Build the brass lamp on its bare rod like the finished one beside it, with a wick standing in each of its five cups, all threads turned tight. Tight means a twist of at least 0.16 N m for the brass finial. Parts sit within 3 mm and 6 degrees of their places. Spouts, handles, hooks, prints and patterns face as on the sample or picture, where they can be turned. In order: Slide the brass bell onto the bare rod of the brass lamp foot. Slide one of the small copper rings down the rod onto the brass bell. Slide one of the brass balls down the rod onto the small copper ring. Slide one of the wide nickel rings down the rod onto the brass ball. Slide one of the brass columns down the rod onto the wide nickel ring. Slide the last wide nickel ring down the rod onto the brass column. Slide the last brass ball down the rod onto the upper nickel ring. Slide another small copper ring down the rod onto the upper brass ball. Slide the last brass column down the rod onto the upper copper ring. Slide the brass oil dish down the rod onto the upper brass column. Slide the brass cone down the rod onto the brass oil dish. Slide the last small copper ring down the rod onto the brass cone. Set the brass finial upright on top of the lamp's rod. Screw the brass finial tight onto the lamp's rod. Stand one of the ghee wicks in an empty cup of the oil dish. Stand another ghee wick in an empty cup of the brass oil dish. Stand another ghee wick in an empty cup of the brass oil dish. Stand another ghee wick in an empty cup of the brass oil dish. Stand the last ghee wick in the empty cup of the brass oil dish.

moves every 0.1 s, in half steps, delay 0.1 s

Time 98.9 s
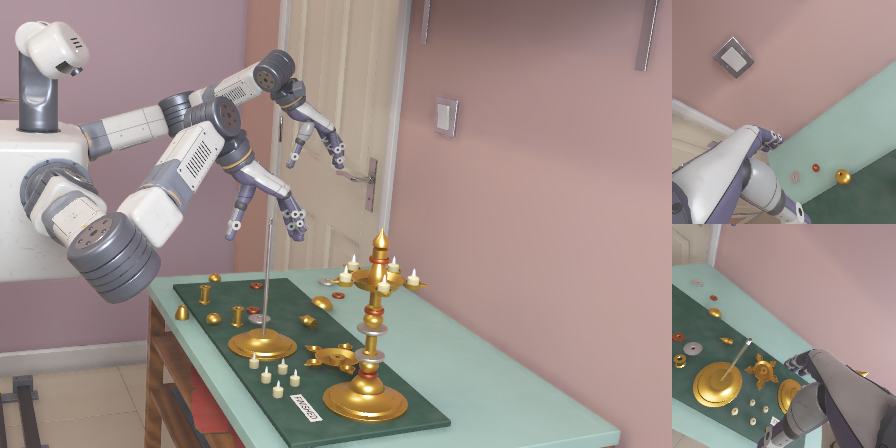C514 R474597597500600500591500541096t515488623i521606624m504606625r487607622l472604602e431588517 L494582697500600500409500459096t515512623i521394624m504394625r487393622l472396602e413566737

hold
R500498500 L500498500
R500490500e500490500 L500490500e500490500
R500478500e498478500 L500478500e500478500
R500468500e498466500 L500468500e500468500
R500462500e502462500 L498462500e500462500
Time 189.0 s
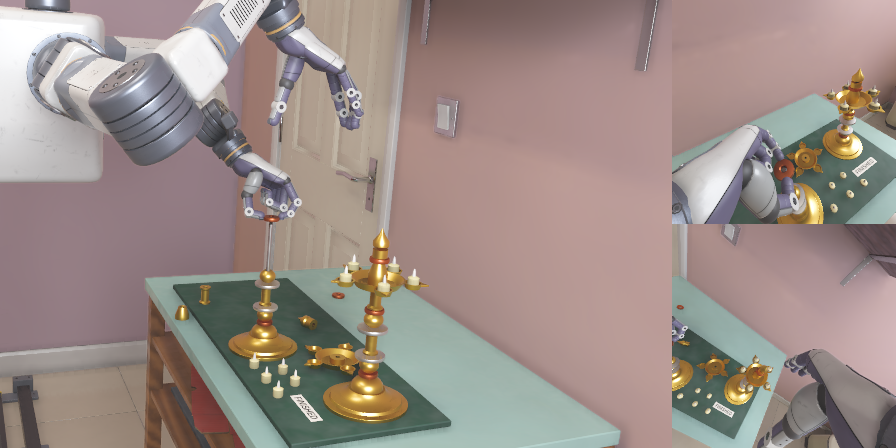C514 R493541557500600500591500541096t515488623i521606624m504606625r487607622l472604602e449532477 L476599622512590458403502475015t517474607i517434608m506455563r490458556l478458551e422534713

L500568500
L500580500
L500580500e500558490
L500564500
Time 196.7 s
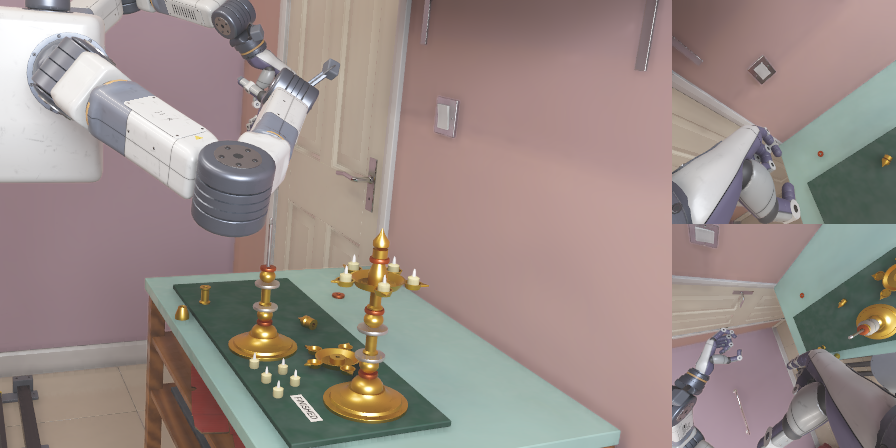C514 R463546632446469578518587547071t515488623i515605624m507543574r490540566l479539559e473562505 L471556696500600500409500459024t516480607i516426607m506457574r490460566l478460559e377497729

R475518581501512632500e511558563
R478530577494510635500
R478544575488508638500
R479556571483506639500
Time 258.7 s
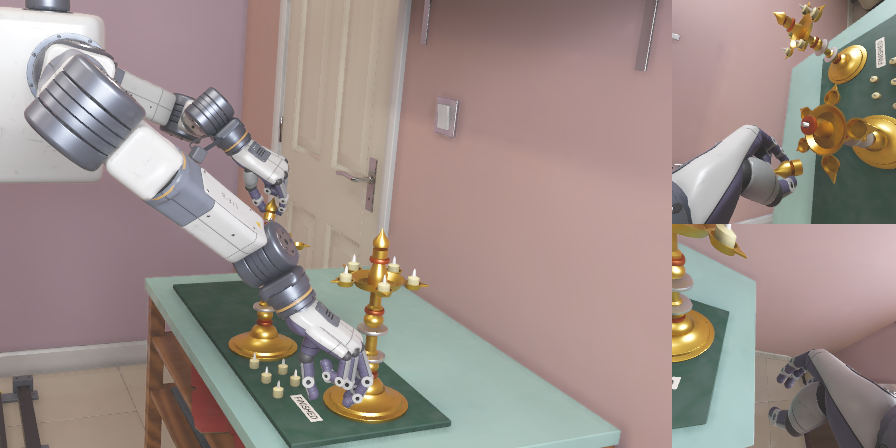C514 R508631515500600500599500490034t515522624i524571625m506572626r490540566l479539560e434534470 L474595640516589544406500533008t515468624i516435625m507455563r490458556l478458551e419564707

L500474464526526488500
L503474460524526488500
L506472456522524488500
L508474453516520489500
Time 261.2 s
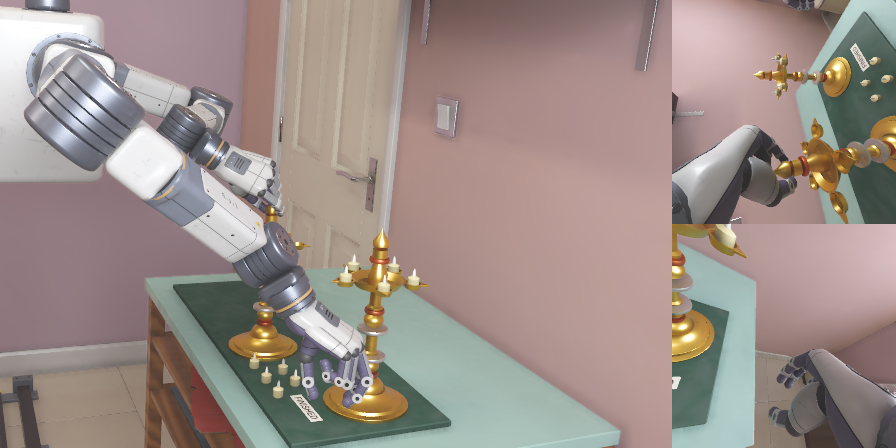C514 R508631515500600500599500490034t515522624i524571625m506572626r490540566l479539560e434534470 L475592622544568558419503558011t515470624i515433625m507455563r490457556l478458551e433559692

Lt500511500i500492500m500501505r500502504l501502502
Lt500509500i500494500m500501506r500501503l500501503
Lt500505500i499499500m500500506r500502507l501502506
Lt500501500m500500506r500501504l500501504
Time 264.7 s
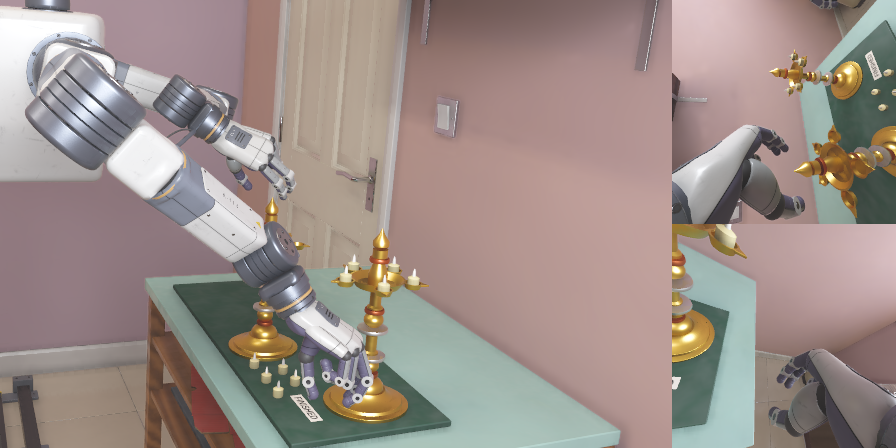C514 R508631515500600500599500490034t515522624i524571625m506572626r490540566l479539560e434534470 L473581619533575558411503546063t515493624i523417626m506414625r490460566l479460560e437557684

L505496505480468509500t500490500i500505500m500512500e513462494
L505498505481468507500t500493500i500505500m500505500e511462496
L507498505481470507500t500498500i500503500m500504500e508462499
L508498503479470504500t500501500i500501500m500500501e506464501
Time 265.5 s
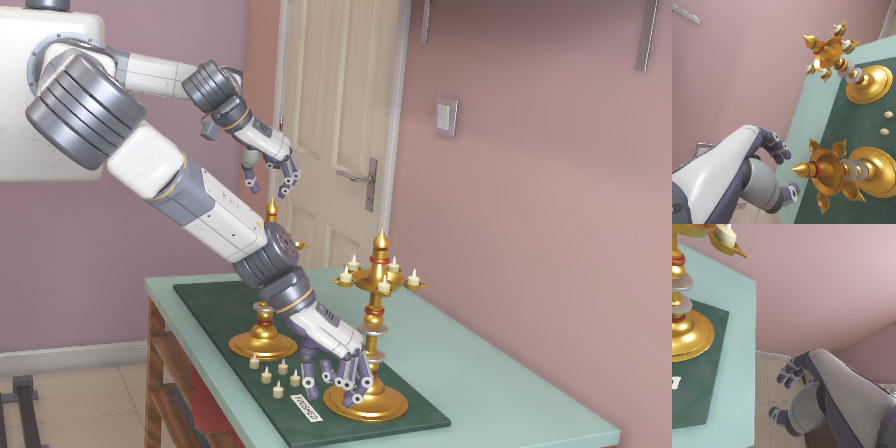C514 R508631515500600500599500490034t515522624i524571625m506572626r490540566l479539560e434534470 L474582620502592539400502500033t515477624i523430625m506429625r490460565l479461559e440543684

Re500500500 L505500507480470500500e500460510
L503500505480468498500e500458510
L503500505478468496500e498464510
L503498505479470494500e496462509
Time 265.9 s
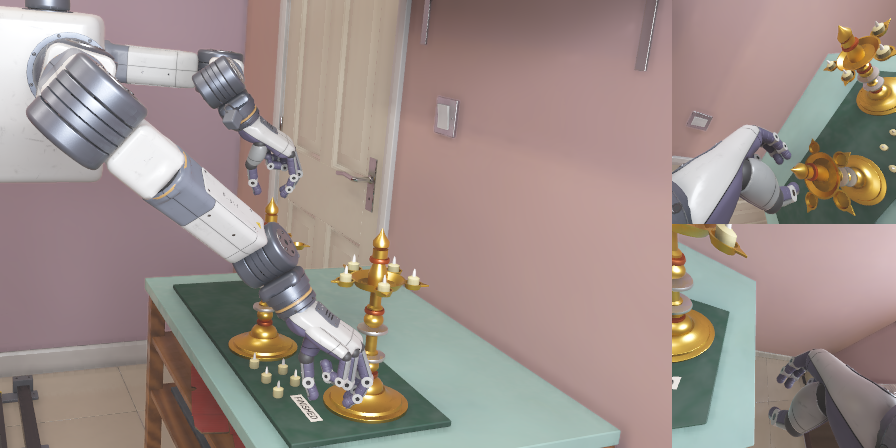C514 R508631515500600500599500490034t515522624i524571625m506572626r490540566l479539560e434534470 L475582621495597524403501477034t515478624i523429625m506428625r490460566l479461560e440535686

Re502500500 L501502506479470494500e494458509
L501504506481470493500e494460509
L501500506483472493500
L501498504487478494500e497496508
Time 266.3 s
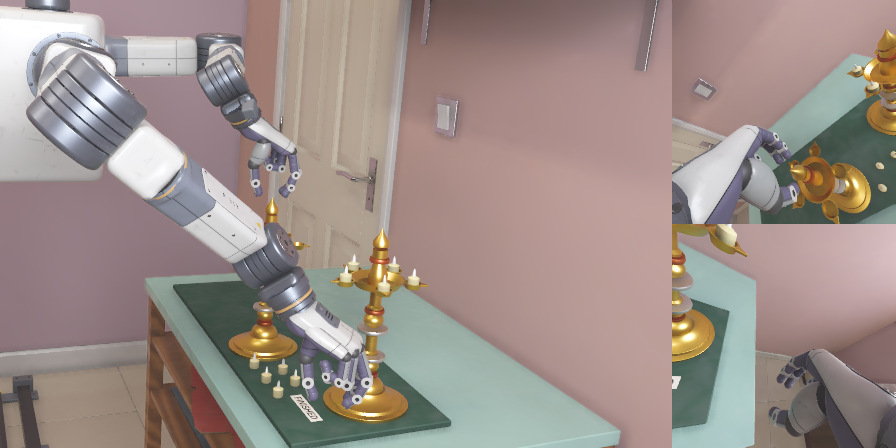C514 R508631515500600500599500490034t515522624i524571625m506572626r490540566l479539560e434534470 L475582622497600508410500456034t515478624i523429625m506428625r490460566l479461560e439527688

L502504502491486496500
L502514502494492497500
L504528503
L502536502
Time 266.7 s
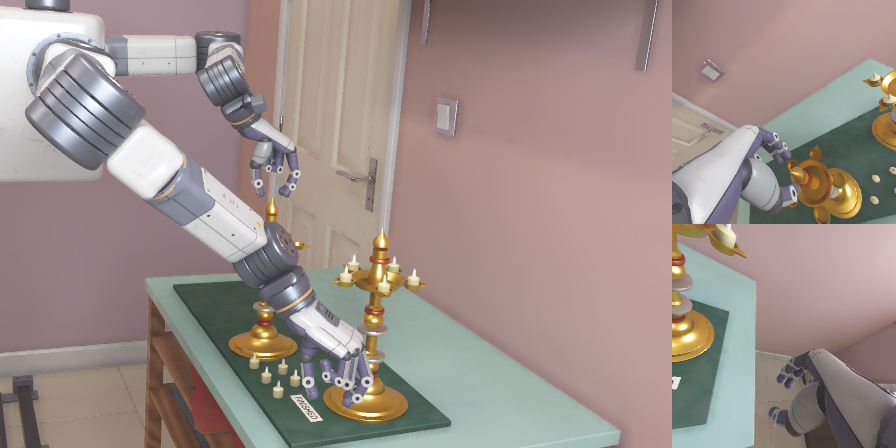C514 R508631515500600500599500490034t515522624i524571625m506572626r490540566l479539560e434534470 L476583622500600500416500445034t515478624i523429625m506428625r490460566l479461560e438528690

L502534500
L500528500
L500516500
L500506500
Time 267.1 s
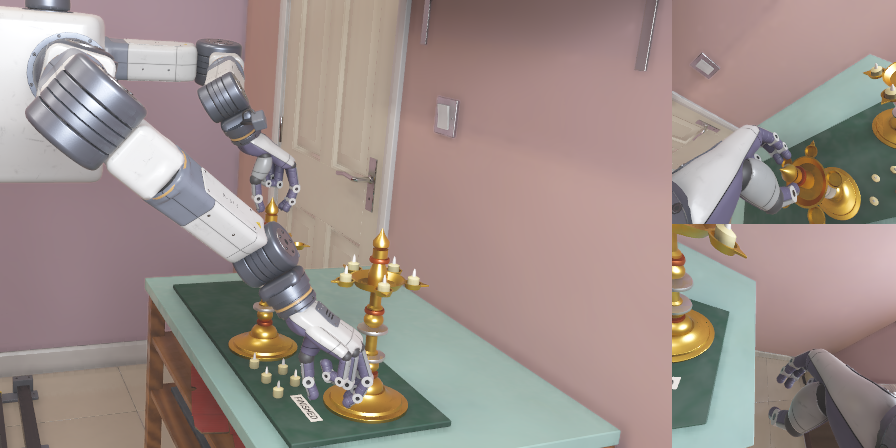C514 R508631515500600500599500490034t515522624i524571625m506572626r490540566l479539560e434534470 L476590622500600499416500445034t515478624i523429625m506428625r490460566l479461560e438532690

hold
hold
hold
Lt500496500i500504500m500504500
hold
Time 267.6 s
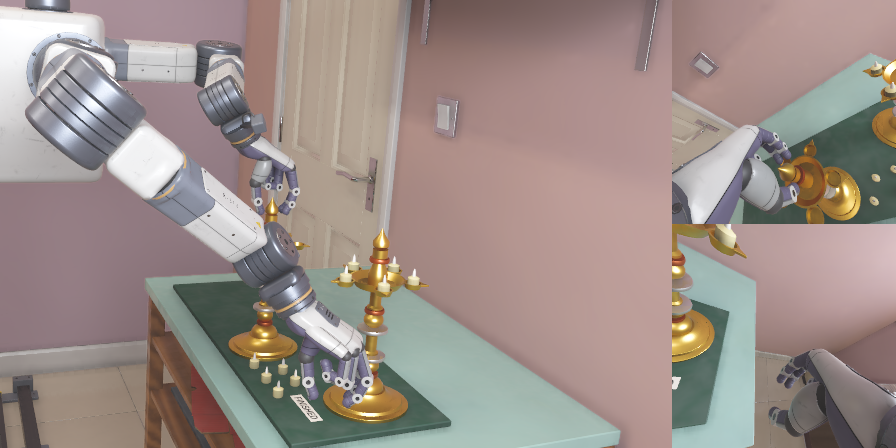C514 R508631515500600500599500490034t515522624i524571625m506572626r490540566l479539560e434534470 L476591622500600500416500445034t515478624i523429625m506428625r490460566l479461560e438532689

Lm500504500
Lt500497500i500504500m500504500
Lt500497500i500504500m500504500
Lm500504500
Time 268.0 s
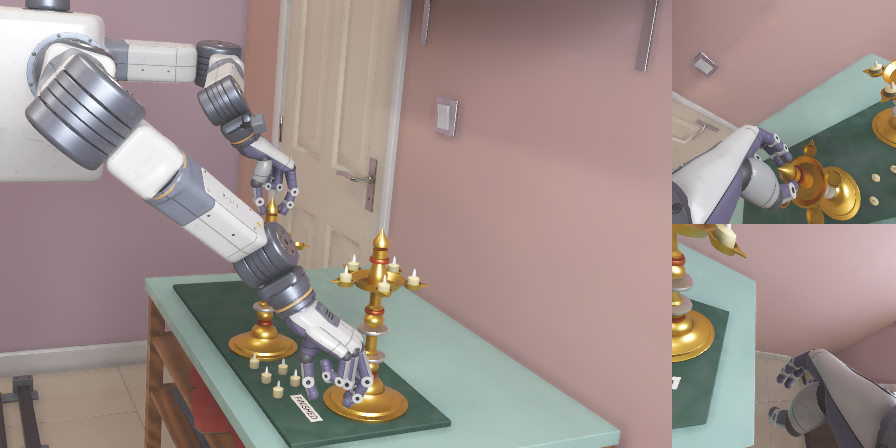C514 R508631515500600500599500490034t515522624i524571625m506572626r490540566l479539560e434534470 L476591622500600500416500445025t515473624i523434625m506434625r490460566l479461560e438532689

Lt500497500i500504500m500504500
Lt500502500i500504500m500504500
Li500504500m500499500
Lt500495499i500501499m500502499l500500499
Lt501486497i499504498m500505498r500500497l500500498
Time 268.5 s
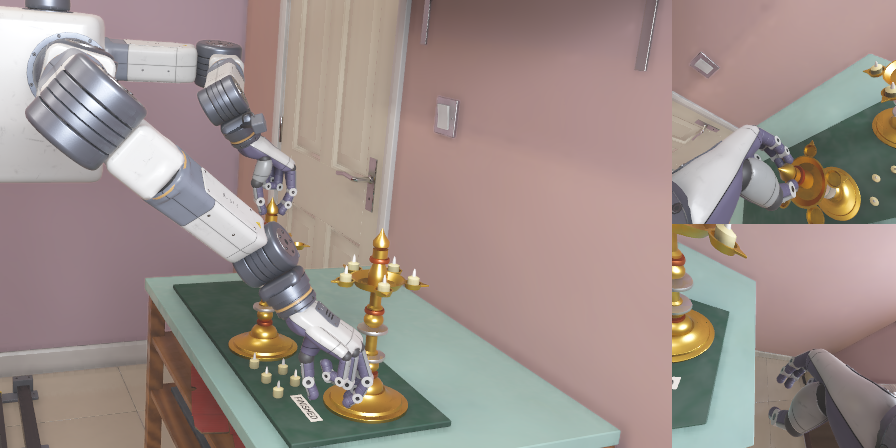C514 R508631515500600500599500490034t515522624i524571625m506572626r490540566l479539560e434534470 L476591622500600500416500445022t515474624i524438625m506436625r490460566l479461560e438532690

Lt501484496i499505498m500507497l501500497
L500500500500516500500i499506498r500500497
L502500502500544500500i499507498m499507497r500500497l501499497e481486537
L502500502500572500500r500500497
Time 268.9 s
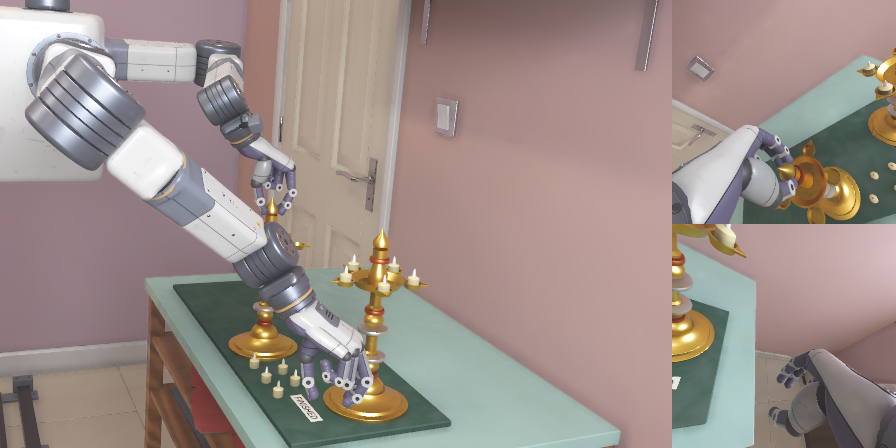C514 R508631515500600500599500490034t515522624i524571625m506572626r490540566l479539560e434534470 L476591622500600500412500453018t515471624i523438625m507437625r490460563l479461557e438532690

L502500502500592500500t501485496i499507498m499508498r500500497l500500498e457484572
Re500500500 L500500502500600500500t501482495i499508498m500508497r500500497l500500498
L500500502500604500500t501480494m500509497l500500498
L502500502498598500500i498509497m500509496r500499497l500499498e456480551
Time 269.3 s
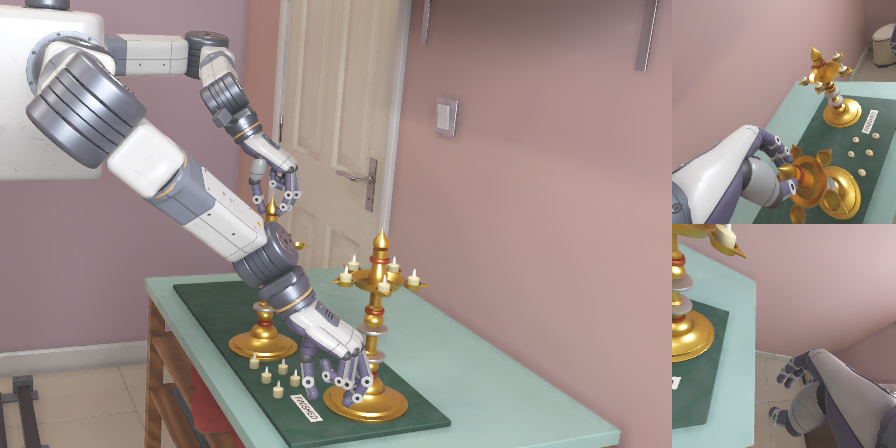C514 R508631515500600500599500490034t515522624i524571625m506572626r490540566l479539560e435533470 L476591622499600501402499518017t516471624i524439625m506438625r490460560l479460554e430529704

L502500502498586500500l500499498e470468531
L502500502498578500500l500499498
L502500502498572500500r499499499
L504500503498568500500
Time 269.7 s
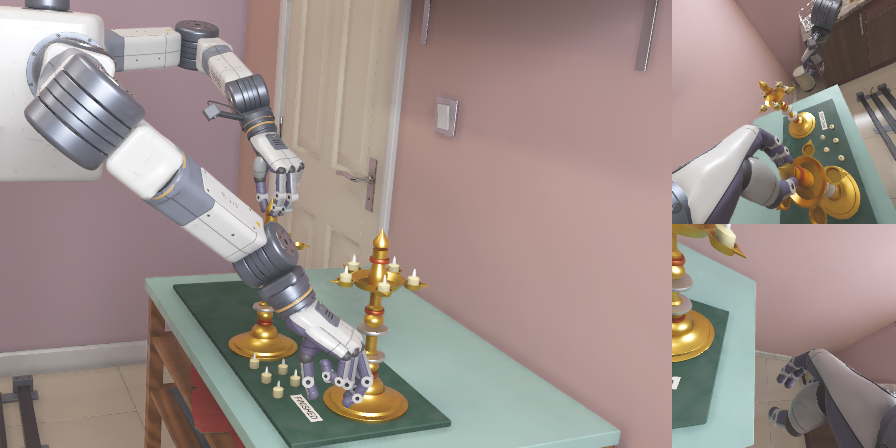C514 R508631515500600500599500490034t515522624i524571625m506572626r490540566l479539560e434534470 L476591622500600500431499573017t516470624i523438625m506438625r490459557l478459552e423524711

L504500501498568500500e504524499
L504500501500572500500t499481494i499510497r500499499
L504500501500580500500
L504500501500588500500e531548465
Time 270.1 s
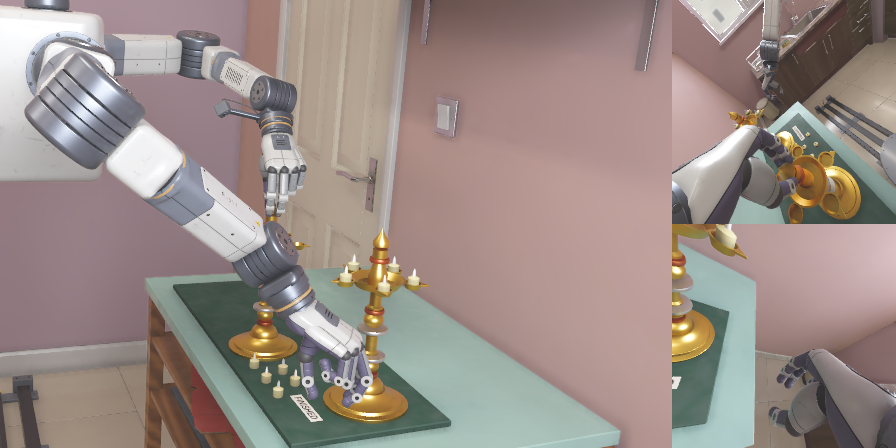C514 R507631515500600500599500490034t515522624i524571625m506572626r490540566l479539560e435534470 L476591622500600501477499597017t516470624i523438625m506438625r490458556l478459551e424529711

L504500501500596500500
L504500501500602502500
L504500501500604502500e551516418
L502500500500604500500
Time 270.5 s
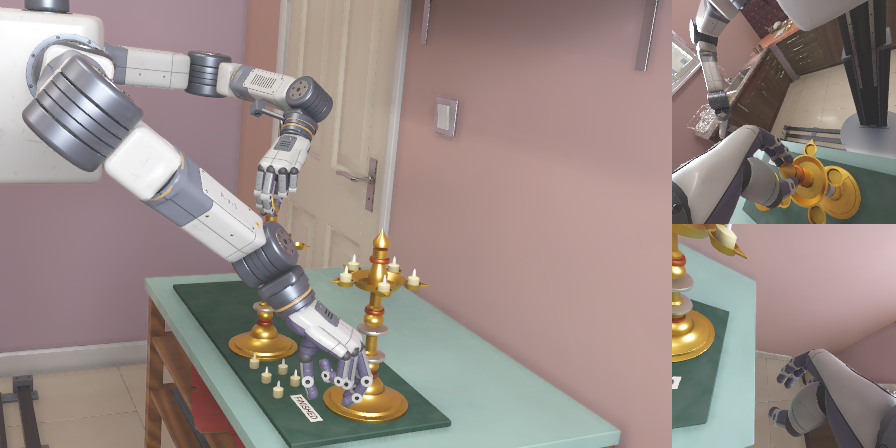C514 R507631515500600500599500490034t515522624i524571625m506572626r490540566l479539560e434534470 L476591622500600500546500589017t516470624i524438625m506437625r490458556l478459551e432538701

L502500498500606500500e545496406
L502500498500606500500
L502500498502604500500e532486410
L502500498502598500500
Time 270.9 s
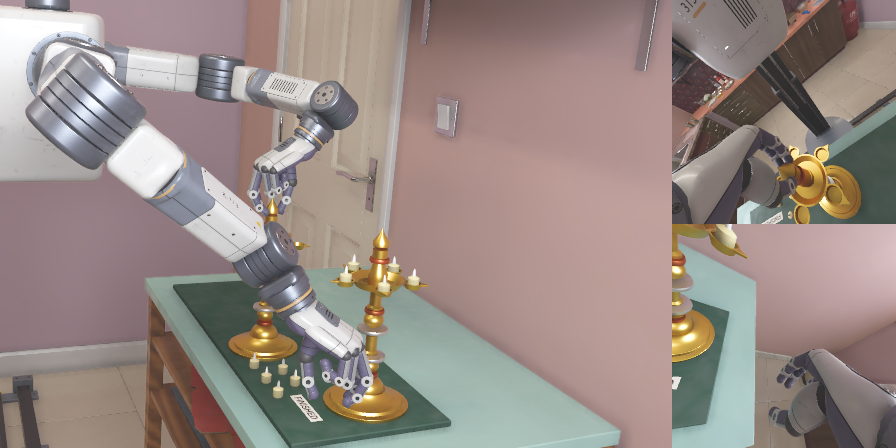C514 R508631515500600500599500490034t515522624i524571625m506572626r490540566l479539560e435534470 L476591622501600499595500532017t516470624i524438625m506437625r490458556l478459551e441538683

L502500498502584500500
L502500498502562500500e509488459
L502500498502534500500
hold
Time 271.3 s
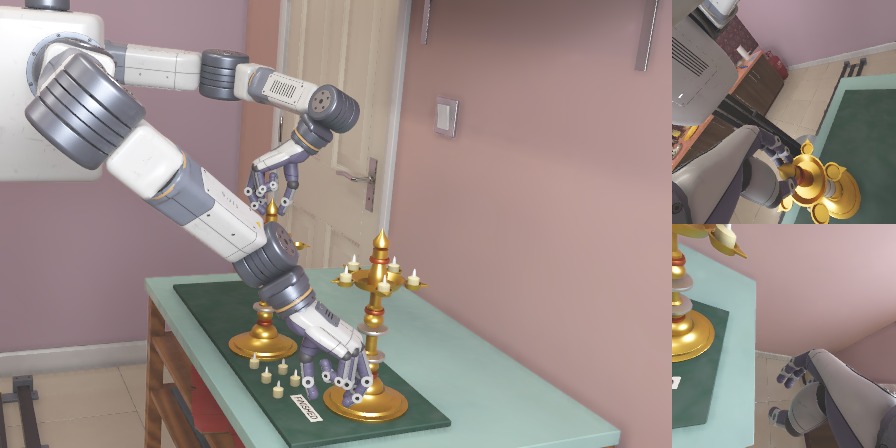C514 R508631515500600500599500490034t515522624i524571625m506572626r490540566l479539560e434534470 L476591622500600500598500478017t516470624i524438625m506437625r490458556l478459551e445536671

hold
Lt499484495i498509497
L500500498500496500500t499493498i499504499m500505498
L500500498500488500500t500501500i500499500m500499500
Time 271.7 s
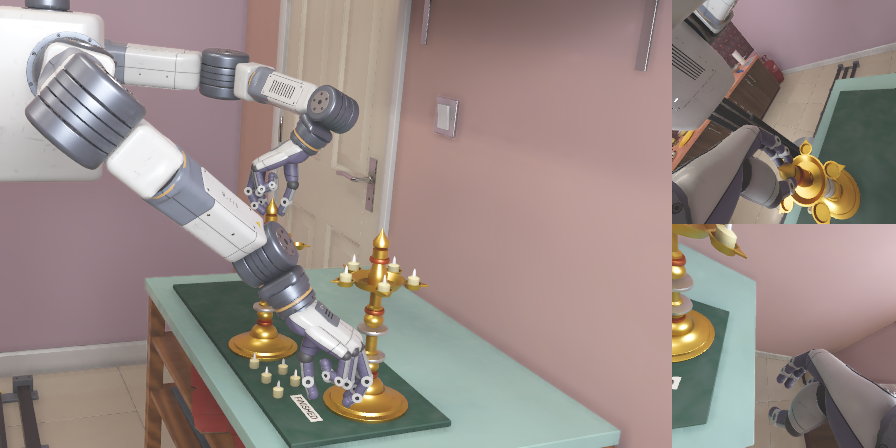C514 R508631515500600500599500490034t515522624i524571625m506572626r490540566l479539560e434534470 L476591622500600500597500477017t515470624i524438625m506437625r490458556l478459551e445535670

L500500498500478500500t500503500i500497500m500497500
L500500498500456500500t500504500i500495500m500496500
L500500498500434500500t500507500i500492500m500493500r500502502l500501502e491508539
L500500502500414502500t500505500i500492500r500502506l500501503
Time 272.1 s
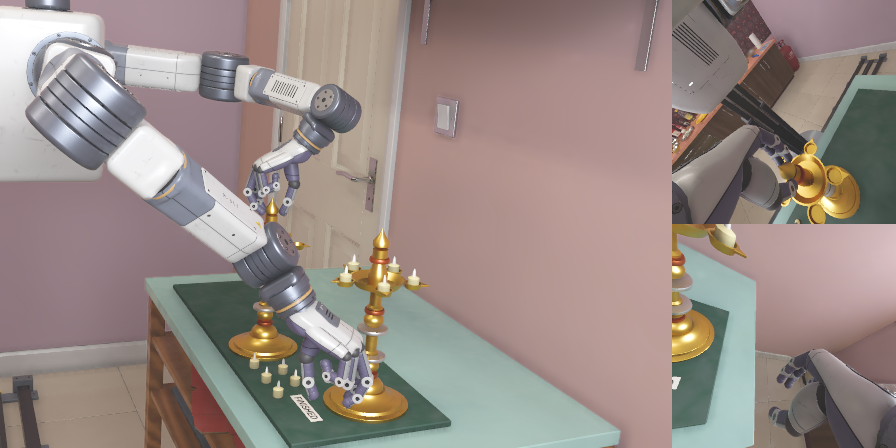C514 R508631515500600500599500490034t515522624i524571625m506572626r490540566l479539560e434534470 L476591622501600500600499501025t515473624i524434625m506433625r490458556l478459551e444537672

L500500502500402500500i500496500e474510579
L500500502498394500500m500499500l501501505
L500500502498392500500r500500502e459504594
L500500502498392500500r500500502l501501504
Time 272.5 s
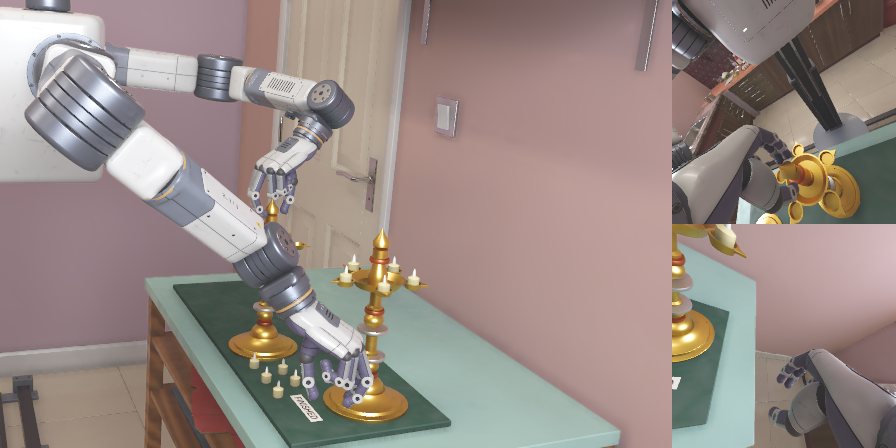C514 R508631515500600500599500490034t515522624i524571625m506572626r490540566l479539560e434534470 L476592622500600500574500567034t515477624i524428625m506428625r490460562l478460556e439539687

L500498500500394500500r500500502l500500502e450488585
L498500500498394500500r500500502l500500502
L498498500498396500500r500500502e454456565
L498498500498410500500e466434541
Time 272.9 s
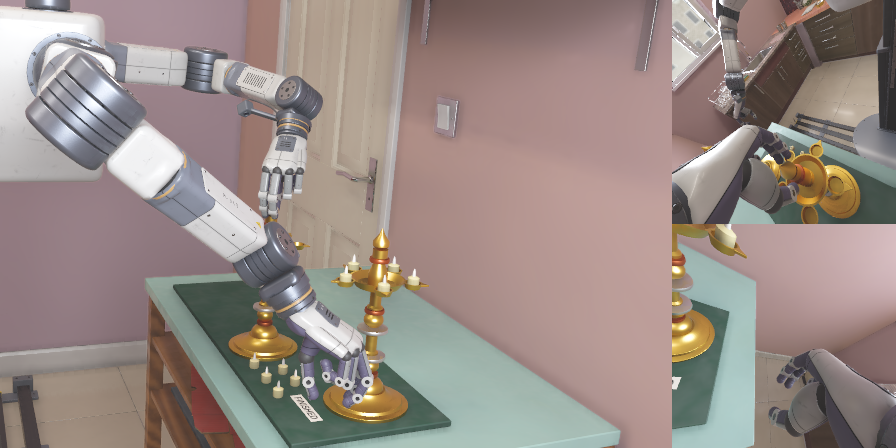C514 R508631515500600500599500490034t515522624i524571625m506572626r490540566l479539560e434534470 L476592622500600501504499600034t515478624i524428625m506428625r490460565l479461559e429537705

L500500500498424498500r500500501
L500502498500432500500e487426504
L500498498500436500500e492434497
L498500500500436500500e496476499
